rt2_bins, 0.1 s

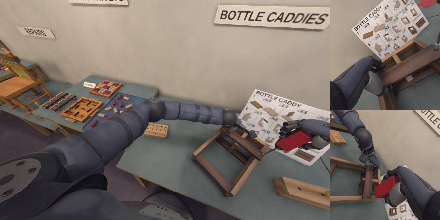R 461 -336 302, 10 4 -99, 84 54 11, 32, tips -5 22 121, 23 65 124, 5 73 125, -12 74 122, -27 68 109. L 570 -210 127, 1 -11 -99, -84 54 -7, 40, tips 15 -18 125, 21 -73 125, 4 -73 125, -13 -74 122, -27 -69 109. Base. Head 20 47. Camera 125 26 673, 64 23 -73, 34 -94 0

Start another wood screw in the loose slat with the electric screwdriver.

0 128 128 127 128 128 128 210 128 128 128 128 128 128 128 128 128 128 128 128 128 128 128 128 128 128 128 128 128 189 128 128 128 128 128 128 128 128 128 128 128 128 128 128 128 128 128 128 128 128
